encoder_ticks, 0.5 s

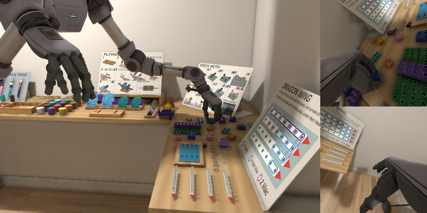R joints 7 24 133 21 -101 16, 451 -330 308, 0 0 -100, 100 0 0, 96, tips 15 -12 123, 26 105 124, 5 106 125, -16 106 122, -40 102 103. L joints 14 30 67 50 -52 -36, 518 480 36, 0 0 -100, -96 29 0, 25, tips 14 -26 124, 22 -66 126, 5 -67 125, -12 -41 57, -27 -39 53. Torso joints 633. Base. Camera 888 -720 414, -46 85 -25, 88 48 -1
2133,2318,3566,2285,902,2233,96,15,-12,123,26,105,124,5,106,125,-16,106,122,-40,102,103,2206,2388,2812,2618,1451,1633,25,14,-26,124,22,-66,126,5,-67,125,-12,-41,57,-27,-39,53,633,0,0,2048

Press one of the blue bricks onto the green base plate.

2133,2318,3566,2284,902,2233,96,15,-12,123,26,105,124,5,106,125,-16,106,122,-40,102,103,1969,2376,3108,2334,1495,2115,11,21,-66,107,20,-44,118,5,-49,117,-12,-42,56,-27,-39,51,633,0,0,2048
